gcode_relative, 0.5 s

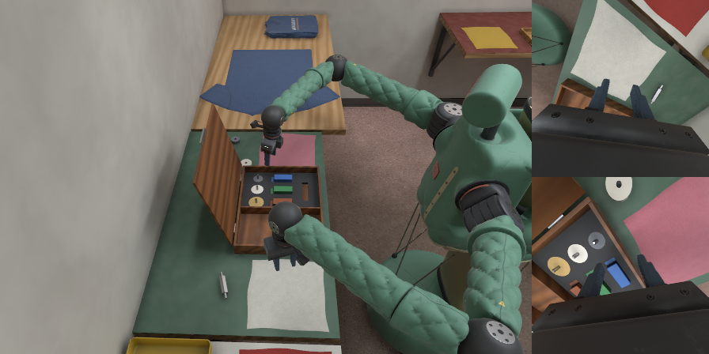R 765 -187 106, 7 -2 -100, -32 -95 0, 59. L 696 379 200, 0 0 -100, 94 34 0, 38. Base. Camera 689 1015 1189, 6 -71 -70, -100 -5 -3

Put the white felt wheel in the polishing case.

T1 G91 G1 X82.4 Y-54.6 Z-14.9 A4.1 B10.2 C-28.5 S77.2
